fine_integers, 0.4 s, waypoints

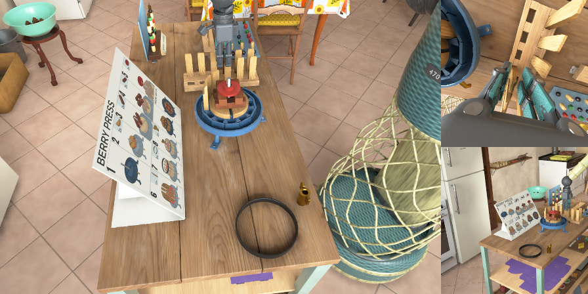R 617 -442 118, 0 0 -100, -21 -98 0, 25. Base. Camera 908 414 726, -19 -61 -77, -95 32 -1
61749,-44186,11791,31205,-3274,-61,2501,0,0,0

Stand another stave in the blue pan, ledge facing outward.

61710,-44128,11828,31204,-3245,-24,3,2,0,-1
